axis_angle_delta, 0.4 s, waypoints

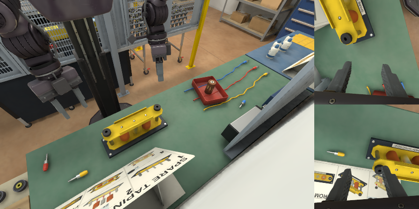R 392 -156 208, 29 6 -96, -30 95 -3, 50. L 392 165 208, 29 -6 -95, -85 45 -29, 50. Base. Camera 760 -99 581, -52 36 -78, 54 84 3

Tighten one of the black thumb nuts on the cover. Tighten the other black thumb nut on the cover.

right position: 0.0 -0.4 0.0; rotation: -0.02 -0.49 0.87 1.2
left position: 0.0 0.3 0.0; rotation: -0.16 -0.31 0.94 1.2
base: 0.0 0.0 0.0
